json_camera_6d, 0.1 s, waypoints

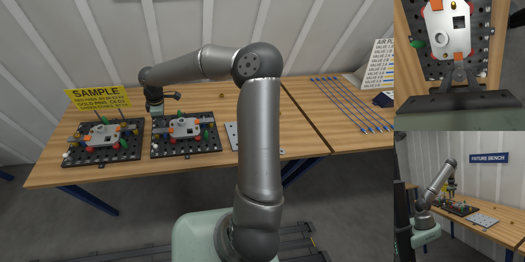R -160 -42 720, 1 63 78, 12 77 -63, 35. Base. Camera 665, 0 -63 -78
{"arm": {"position": [-0.160, -0.042, 0.720], "rotation": [0.993, -0.101, 0.068, 0.122, 0.770, -0.627], "gripper": 0.035}, "base": [0.000, 0.000, 0.000]}

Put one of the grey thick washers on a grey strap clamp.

{"arm": {"position": [-0.159, -0.034, 0.731], "rotation": [0.993, -0.094, 0.078, 0.122, 0.769, -0.627], "gripper": 0.025}, "base": [0.000, 0.000, 0.000]}
